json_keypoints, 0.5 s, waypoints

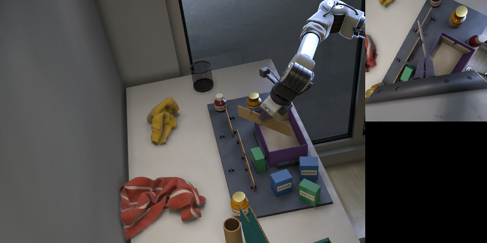R 744 -197 147, 21 -47 -85, -91 -41 0, 2. Base. Camera 1277 730 1094, -21 -73 -65, -90 41 -16
{"arm": {"points": [718.2, -140.0, 249.5, 753.7, -192.3, 146.9, 733.9, -201.2, 146.9]}, "base": [0.0, 0.0, 0.000]}

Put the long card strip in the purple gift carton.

{"arm": {"points": [714.9, -125.5, 244.1, 714.0, -188.8, 141.7, 694.3, -185.4, 141.7]}, "base": [0.1, 0.0, 0.000]}
